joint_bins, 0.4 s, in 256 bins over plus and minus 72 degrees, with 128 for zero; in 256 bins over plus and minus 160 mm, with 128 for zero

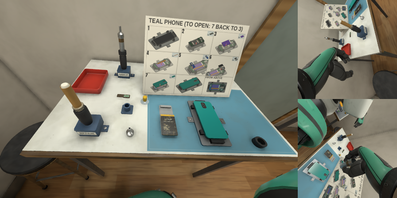R joints 18 91 73 125 138 -103 -27, 278 -273 1130, 39 -16 -91, 23 97 -8, 15, tips 16 32 124, 24 62 125, 7 62 124, -11 43 56, -22 42 51. L joints 77 102 -38 123 124 -63 -60, 458 310 966, 41 10 -91, -24 97 -1, 32, tips 15 -23 124, 24 -70 125, 6 -71 125, -10 -40 66, -21 -39 59. Torso joints 117. Base. Head -16 30. Camera 218 -25 1144, 64 -24 -73, -26 -96 8

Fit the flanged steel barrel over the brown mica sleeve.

34 144 200 125 127 147 106 1 127 128 128 128 128 128 128 128 128 128 128 128 128 128 128 125 128 130 128 128 129 128 87 128 128 128 128 128 128 128 128 128 128 128 128 128 128 128 128 128 128 128 128 128
